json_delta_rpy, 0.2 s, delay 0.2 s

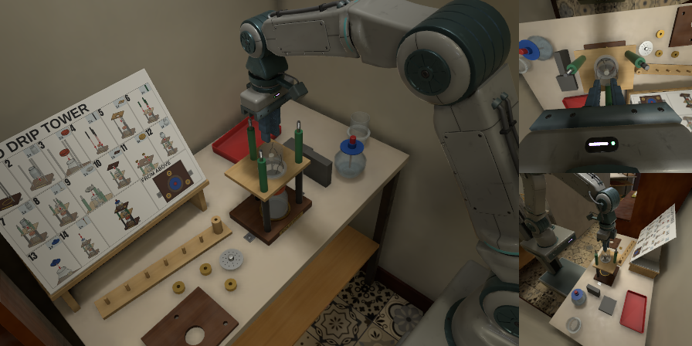R 599 2 273, -1 1 -100, -4 100 1, 18. Camera 88 473 844, 54 -46 -70, -69 -72 -7

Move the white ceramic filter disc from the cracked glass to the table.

{"arm": {"position": {"x": 0.0, "y": -0.1, "z": 0.0}}}
